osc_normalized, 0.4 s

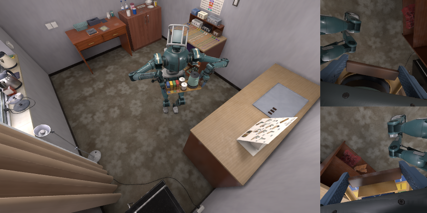R 346 -201 231, 0 23 -97, -100 0 0, 100. L 345 207 232, 1 -23 -97, 100 1 0, 100. Base. Camera 1254 -376 1298, -54 7 -84, 18 98 -3

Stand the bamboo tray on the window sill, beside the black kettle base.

[0.000, 0.000, 0.000, 0.000, 0.000, 0.000, -0.60, 0.000, 0.000, 0.000, 0.000, 0.000, 0.000, -0.59, 0.184, -0.334, -0.191]
